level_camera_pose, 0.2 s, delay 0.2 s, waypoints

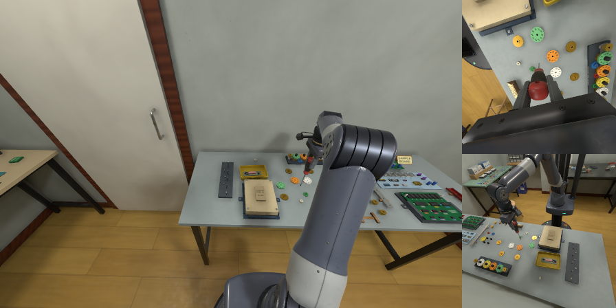R 378 506 535, 1 100 0, 0 0 100, 33. Base. Camera 1504, 0 64 77, 100 0 0
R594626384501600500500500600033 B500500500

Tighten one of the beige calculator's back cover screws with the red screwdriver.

R579611384500600500453500589023
